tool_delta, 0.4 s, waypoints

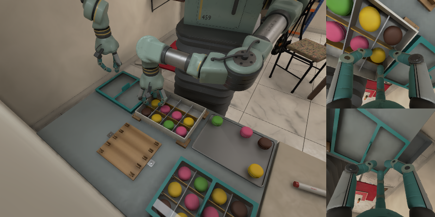R -233 433 627, 0 100 0, -80 0 60, 21, tips 0 -19 147, 16 9 146, -16 9 147. L -50 508 493, 0 100 0, -91 0 -42, 45, tips 0 31 147, 28 -15 146, -26 -15 147. Base. Camera 553, -2 75 66, 100 2 0

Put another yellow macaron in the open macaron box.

R500500500500500500501t500500500i500500500m500500500 L532487495492513500501t500499500i500500500m500499500 B500500500
